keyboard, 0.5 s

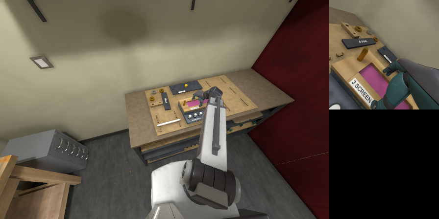R 275 716 623, 1 100 1, -45 -1 89, 77, tips 15 1 122, 23 93 122, 6 93 123, -9 31 79, -18 32 71. Base. Camera 1658, 0 80 60, 100 0 0

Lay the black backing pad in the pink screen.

> a87 r1 w36 q19 x21 thumb 0 8 0 index 0 -7 1 middle 0 -7 0 ring 0 0 -2 little 0 0 -1
